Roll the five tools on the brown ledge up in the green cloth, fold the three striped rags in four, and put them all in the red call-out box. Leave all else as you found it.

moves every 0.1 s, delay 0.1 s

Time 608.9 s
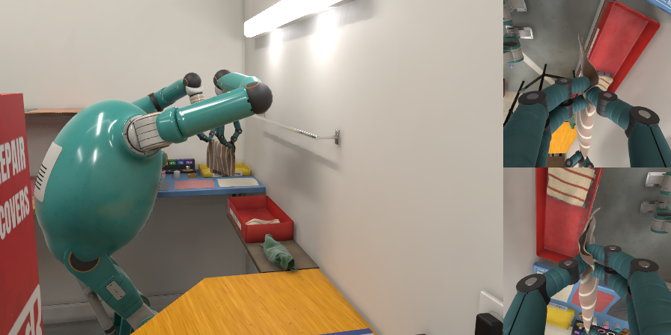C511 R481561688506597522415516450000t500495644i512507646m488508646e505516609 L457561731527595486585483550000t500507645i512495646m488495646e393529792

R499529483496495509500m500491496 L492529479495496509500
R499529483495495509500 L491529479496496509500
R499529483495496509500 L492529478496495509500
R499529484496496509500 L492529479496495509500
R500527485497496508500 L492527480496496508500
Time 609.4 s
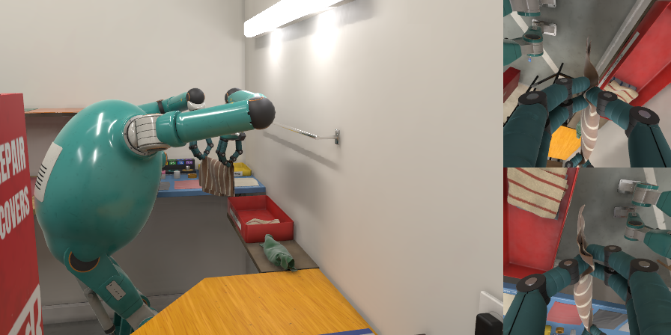C511 R480577679487598513418497442000t500495644i512507646m488508646e506526600 L452578719512597480581502558000t500507645i512495646m488495646e401536790

R499524486497496507500 L493524482496497507500
R499518489497497506500 L495518487497497506500
R500513493498498504500 L497513491498498504500
R500507497 L498507495499499502500
hold
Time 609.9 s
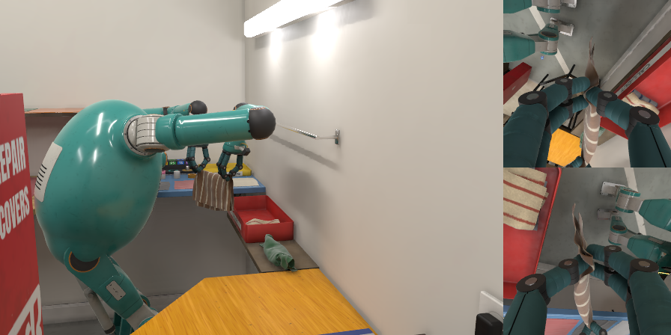C511 R480588673476597508423486438000t500495644i512507646m488508646e506533595 L449588712503597475577514562000t500507645i512495646m488495646e407544787

hold
hold
hold
B500499499
B500496497
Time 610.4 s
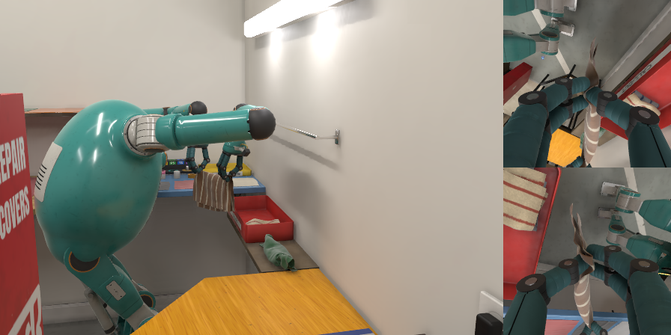C511 R480588673476597508423486438000t500495644i512507646m488508646e506533595 L449588712502597475577514562000t500507645i512495646m488495646e407544787

B499492493
B498488489
B498485485
B497481482
B497478479
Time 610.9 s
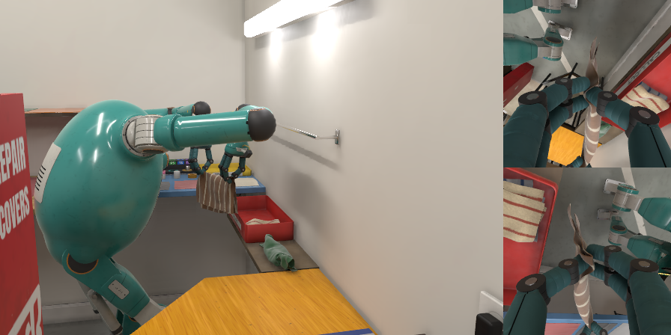C511 R483588664477597509420486441000t500495644i512507646m488508646e506533587 L453588703502597475579514559000t500507645i512495646m488495646e413544782

B496474476
B496471473
B496469471
R500500499 B495467469
B494465468
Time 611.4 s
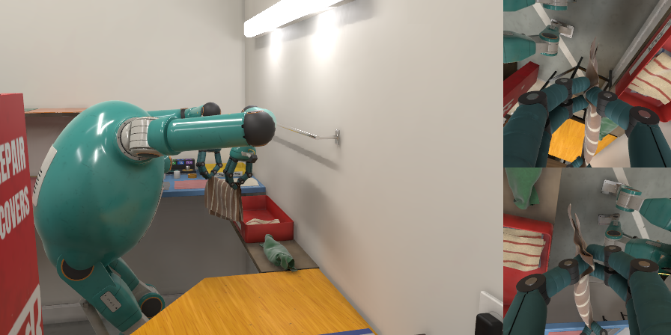C511 R488588639478597511415486449000t500495644i512507646m488508646e504533562 L463588682499597475585514551000t500507645i512495646m488495646e430544765

B494464466
B495463465
B495462464
B494462464
B494463465
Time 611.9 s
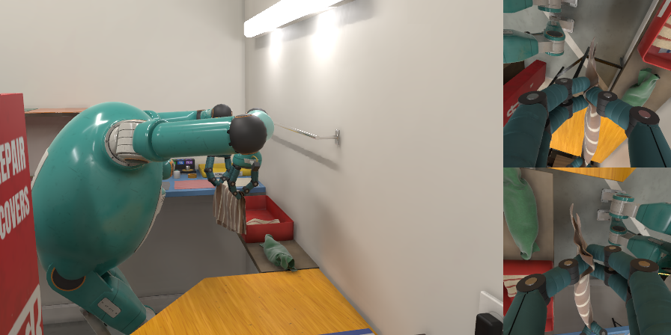C511 R492588606479597514409486461000t500495644i512507646m488508646e498533527 L473588651496597475591514539000t500507645i512495646m488495646e451544738

B494463465
L500500500 B494464466
B495466468
B495468470
B496470472
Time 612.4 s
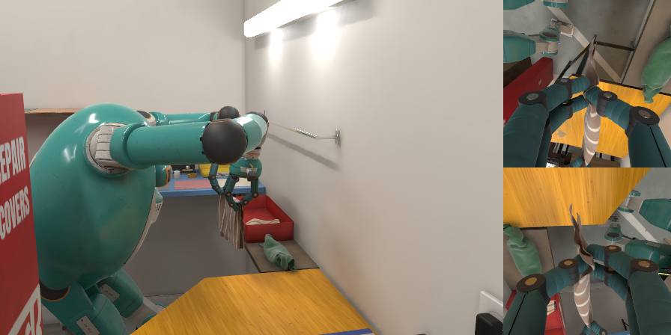C511 R491588573481597516405486473000t500495644i512507646m488508646e487533494 L478588621493597476595514527000t500507645i512495646m488495646e468544710

B496472474
B497475476
B497479480
B497482483
B498486487
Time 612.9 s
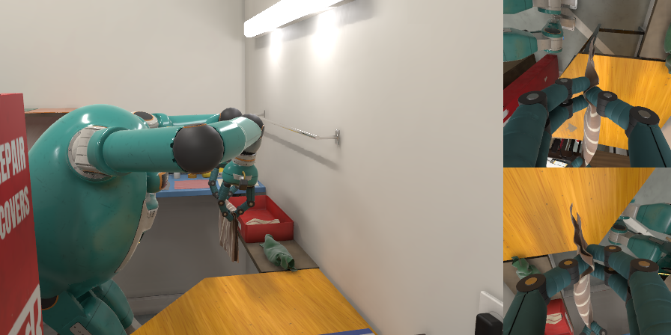C511 R488588551483597518403486482000t500495644i512507646m488508646e476533471 L480588599490597477597514519000t500507645i512495646m488495646e478544687

B499490490
B499494494
hold
hold
hold
